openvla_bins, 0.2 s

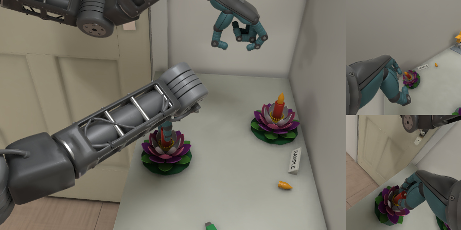R -16 39 828, 0 77 64, -15 -63 76, 15, tips 14 32 124, 25 62 125, 6 63 125, -10 41 58. L 143 -144 800, -1 80 60, -99 -7 8, 25, tips 16 -19 107, 16 -75 107, 6 -43 74, -10 -40 66. Base. Camera 647, 0 -77 -64

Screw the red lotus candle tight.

128 128 128 128 128 128 1 128 128 128 128 128 128 128 128 128 127 129 127 128 128 128 128 128 128 66 128 128 128 128 128 128 128 128 128 128 128 128 128 128 128
